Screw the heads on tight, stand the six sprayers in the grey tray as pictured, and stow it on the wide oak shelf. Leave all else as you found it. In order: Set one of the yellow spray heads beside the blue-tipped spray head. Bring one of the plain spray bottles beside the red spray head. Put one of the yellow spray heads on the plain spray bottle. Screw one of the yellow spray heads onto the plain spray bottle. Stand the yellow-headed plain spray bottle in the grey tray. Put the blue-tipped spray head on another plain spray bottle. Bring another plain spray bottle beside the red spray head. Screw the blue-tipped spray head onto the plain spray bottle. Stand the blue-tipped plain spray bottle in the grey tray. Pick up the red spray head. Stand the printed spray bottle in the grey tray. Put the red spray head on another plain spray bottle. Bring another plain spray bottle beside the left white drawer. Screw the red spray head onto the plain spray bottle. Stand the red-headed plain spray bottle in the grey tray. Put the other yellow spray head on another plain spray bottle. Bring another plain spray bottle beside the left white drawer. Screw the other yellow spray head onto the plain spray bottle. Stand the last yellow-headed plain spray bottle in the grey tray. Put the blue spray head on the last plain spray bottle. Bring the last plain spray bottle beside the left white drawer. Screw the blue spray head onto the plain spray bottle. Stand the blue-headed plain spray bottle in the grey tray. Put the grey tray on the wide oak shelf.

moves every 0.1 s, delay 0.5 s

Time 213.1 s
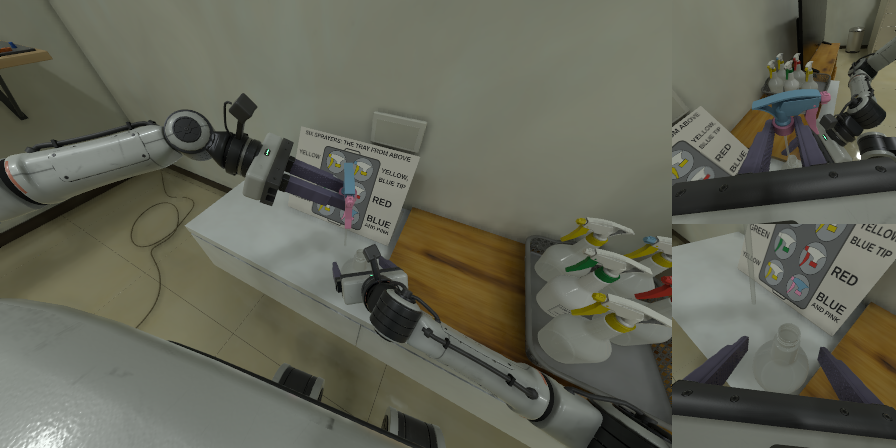C547 R517636332489563577599500514115e588600240 L511573329591542495495498400032e385549298

R500501500501500500500
R500500500
hold
hold
R500500500500500500468 L500506500500499500500
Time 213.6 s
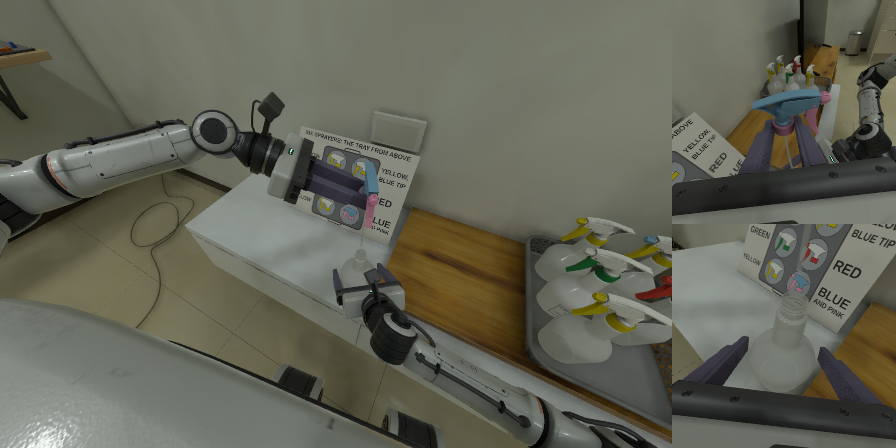C547 R517642332488557581599500514115e588602236 L519573329591542494495497400032e390550302

L499514500
L499522500500499500500
L500528500
L501533499
L500537498
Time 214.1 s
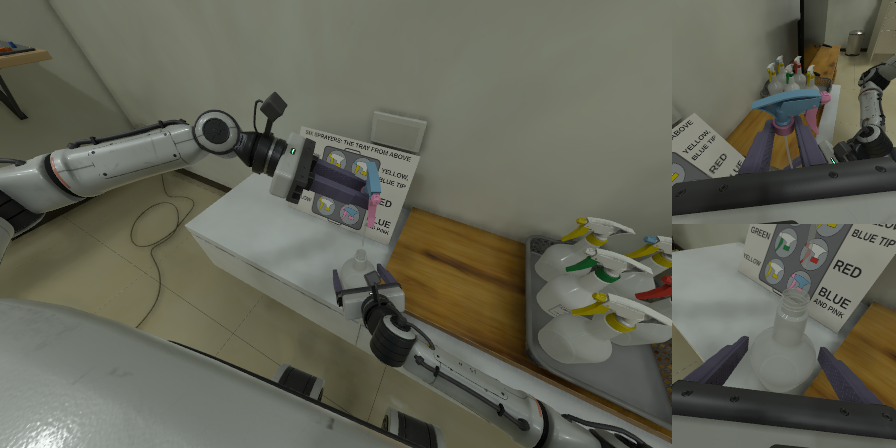C547 R517642332488556582599500514115e588603235 L519573329591542494495497400032e390551302

L499539498
L499538499e503512498
L500533499
R500500500500500500494 L500529499
L500523499
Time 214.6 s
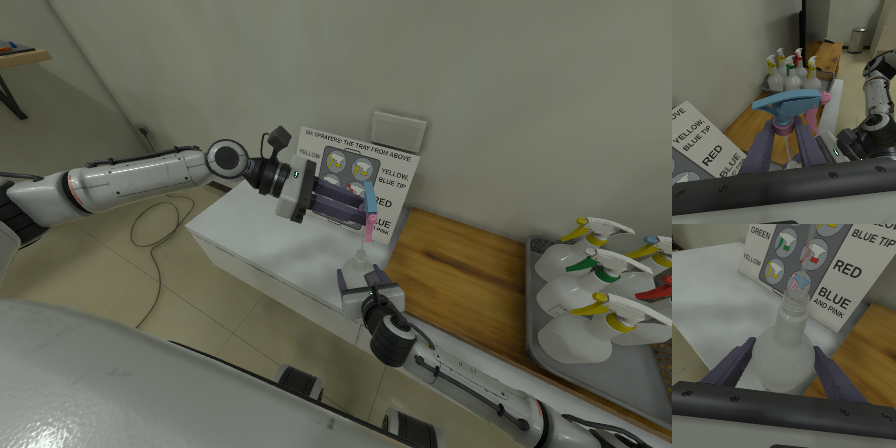C547 R517642332488556582599500514089e588603235 L519588329591542495496497400032e390557300

L500517500
L500511501
L500507501
L500503500
hold
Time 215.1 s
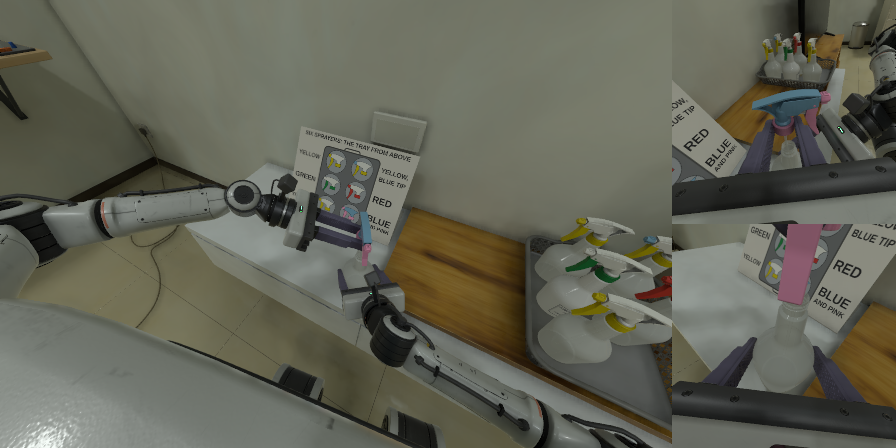C547 R517642332488556582599500514088e588603235 L519606328591542495496497400032e392564299

hold
hold
hold
L500503499
L500507499
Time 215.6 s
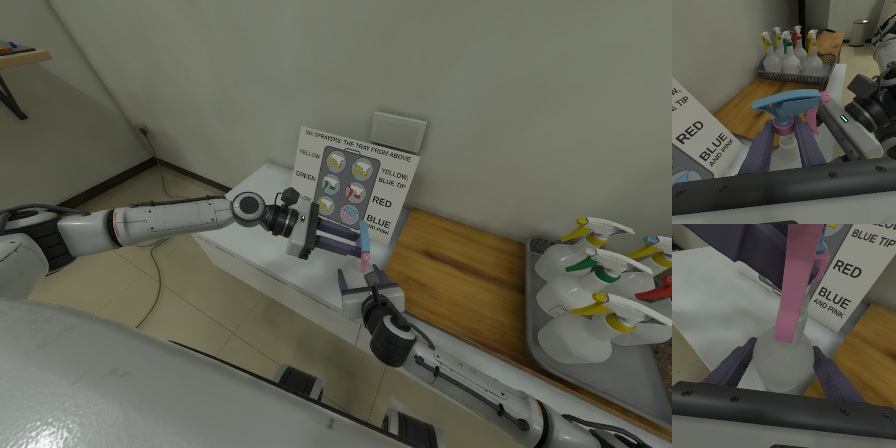C547 R517642332488556582599500514088e588603235 L519611328591542495496497400032e392566299

L500510499
L500512499
L500511500
L500509500
L500506500
L500503500
hold
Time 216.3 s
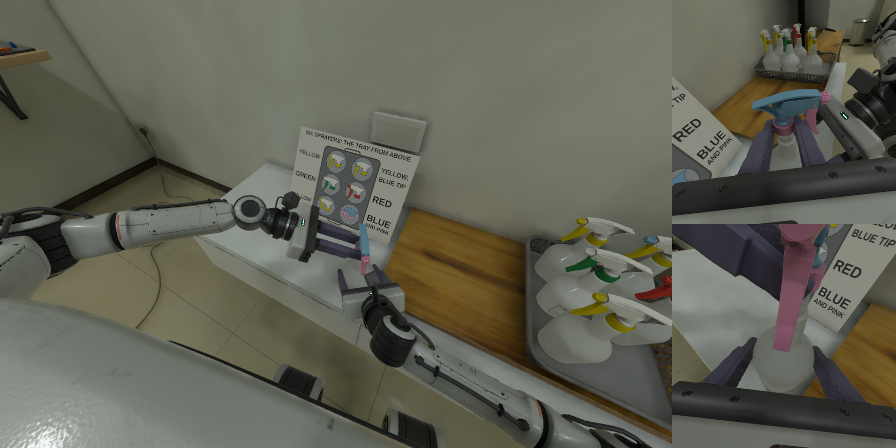C547 R517642332488556582599500514088e588603235 L519614328591542495496497400032e393568298

L500501500
hold
hold
L500501500499500500510
L500501500499500500507
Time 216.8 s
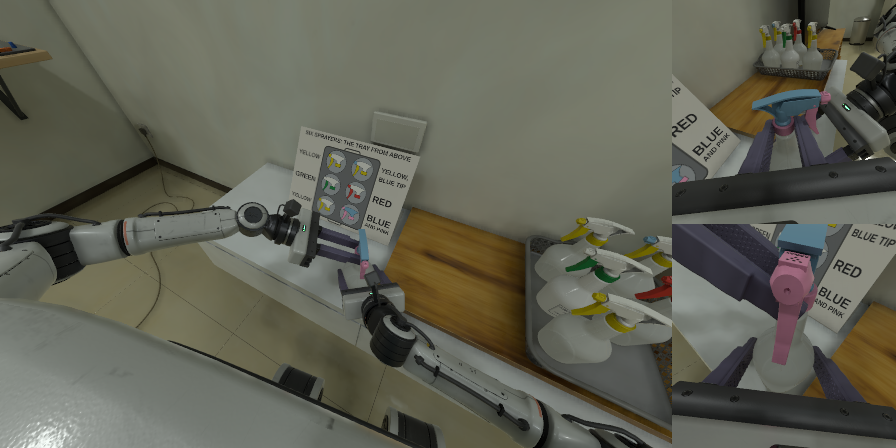C547 R517643332488556582599500514088e588603235 L519617328591542495496497400032e393570297

hold
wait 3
L495497501
L487493501
L478489502501500501500
L472486502503499503500e479477490
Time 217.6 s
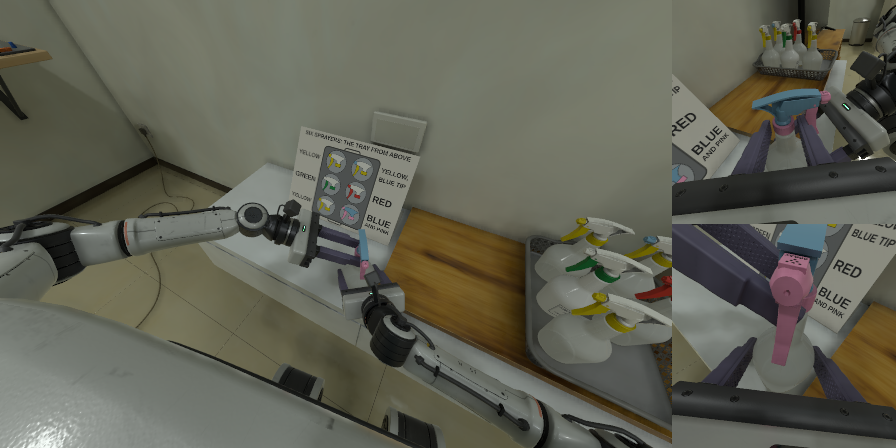C547 R517642332488556582599500514088e588603235 L519618328591542495496496400039e393570297

L475486500506497506500
L484489498508495509500
L492491497509495509500
L496492497508496509500
L498493496505495509500
